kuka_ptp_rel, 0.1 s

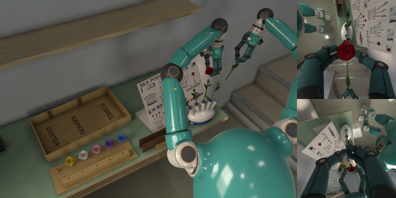R joints 146 73 -89 69 -41 105 32, 514 -207 368, -12 43 -90, -99 -14 6, 0, tips 0 -5 144, 12 7 146, -12 10 146. L joints 152 34 -79 62 -58 109 75, 471 -40 362, 0 0 -100, 99 12 0, 39, tips 0 29 145, 12 -29 146, -12 -25 146. Torso joints 376. Base. Camera -450 489 1159, 70 -16 -70, -23 -97 -1

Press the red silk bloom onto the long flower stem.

R: PTP_REL {A1 -0.40, A2 0.74, A3 0.04, A4 1.35, A5 -0.01, A6 -0.75, A7 0.14}
L: PTP_REL {A1 0.03, A2 -1.23, A3 -0.28, A4 -1.93, A5 0.08, A6 0.97, A7 -0.71}
L: GRIP(24.3)
SET_base({forward 0.2, left 0.3, turn_left 0.06})
